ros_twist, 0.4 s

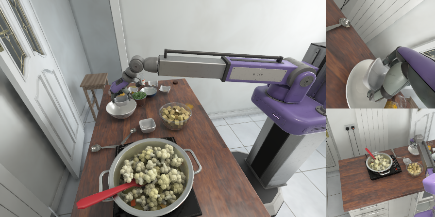R 919 -127 1046, 3 -21 -98, 99 16 0, 42, tips 14 1 122, 14 83 123, 7 32 70, -8 29 65, -17 31 57. Camera 800 614 1522, -12 -79 -60, -99 16 -1

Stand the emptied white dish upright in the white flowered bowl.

twist: {linear: {x: 0.024, y: -0.082, z: -0.054}, angular: {x: -0.24, y: -0.04, z: -0.02}}
gripper: {position: 0.027}
thumb: {thumb_x: 0.000, thumb_y: 0.000, thumb_z: 0.000}
index: {index_x: 0.000, index_y: 0.000, index_z: 0.000}
middle: {middle_x: 0.000, middle_y: 0.000, middle_z: 0.000}
ring: {ring_x: 0.000, ring_y: 0.000, ring_z: 0.000}
little: {little_x: 0.000, little_y: 0.000, little_z: 0.000}
